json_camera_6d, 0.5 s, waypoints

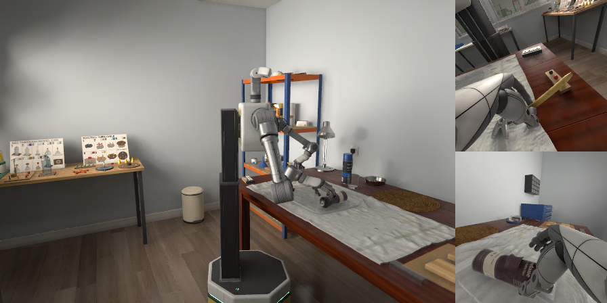R 574 244 1670, 63 73 27, 53 -16 -83, 82, tips 11 2 134, 25 100 136, 6 100 136, -12 101 132. L 563 155 2340, -9 90 43, 86 -14 48, 0, tips 19 -44 121, 19 -64 123, 7 -48 68, -11 -46 60. Base. Camera 660, -2 -98 -19
{"right": {"position": [0.574, 0.244, 1.670], "rotation": [0.562, -0.666, 0.491, 0.535, -0.161, -0.830], "gripper": 0.082, "thumb": [0.011, 0.002, 0.134], "index": [0.025, 0.100, 0.136], "middle": [0.006, 0.100, 0.136], "ring": [-0.012, 0.101, 0.132]}, "left": {"position": [0.563, 0.155, 2.340], "rotation": [-0.493, -0.416, 0.764, 0.865, -0.139, 0.482], "gripper": 0.000, "thumb": [0.019, -0.044, 0.121], "index": [0.019, -0.064, 0.123], "middle": [0.007, -0.048, 0.068], "ring": [-0.011, -0.046, 0.060]}, "base": [0.000, 0.000, 0.000]}

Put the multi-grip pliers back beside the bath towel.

{"right": {"position": [0.579, 0.192, 1.683], "rotation": [0.488, -0.668, 0.562, 0.674, -0.120, -0.729], "gripper": 0.082, "thumb": [0.011, 0.001, 0.134], "index": [0.025, 0.100, 0.136], "middle": [0.006, 0.099, 0.136], "ring": [-0.012, 0.101, 0.132]}, "left": {"position": [0.592, 0.190, 2.370], "rotation": [-0.493, -0.201, 0.847, 0.870, -0.132, 0.475], "gripper": 0.000, "thumb": [0.021, -0.073, 0.104], "index": [0.026, -0.033, 0.101], "middle": [0.007, -0.048, 0.068], "ring": [-0.011, -0.045, 0.061]}, "base": [0.000, 0.000, 0.000]}
